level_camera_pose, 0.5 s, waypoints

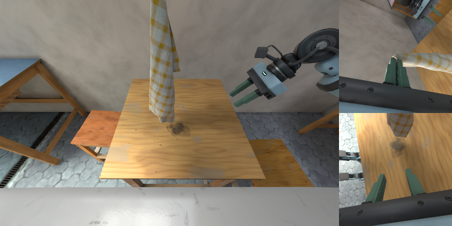R 245 294 301, -54 84 2, 4 1 100, 44. L -51 -31 360, 83 42 37, -34 91 -26, 2. Base. Head 0 52. Camera 1307, 0 78 62, 100 0 0
R561573325446584502504501600044 L487492340583542537466591474002 B500500500 E500500

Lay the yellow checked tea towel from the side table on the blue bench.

R559565327428569503504501600047 L487493339590541515461591484005 E499499
